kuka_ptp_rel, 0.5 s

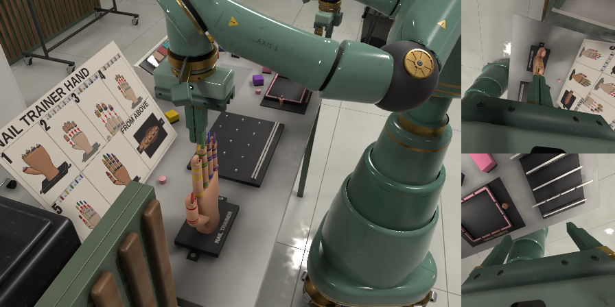R joints 6 -1 -9 100 48 -132 57, 366 -189 107, 0 0 -100, 0 -100 0, 110. L joints 6 59 19 85 108 -138 -43, 332 611 293, 0 -1 -100, 98 17 0, 1. Torso joints 498. Base. Camera 46 1017 693, 36 -65 -67, -87 -49 1

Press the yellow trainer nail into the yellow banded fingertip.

L: PTP_REL {A1 0.73, A2 -3.72, A3 -0.34, A4 -2.00, A5 -7.01, A6 3.17, A7 -4.62}
L: GRIP(0.0)
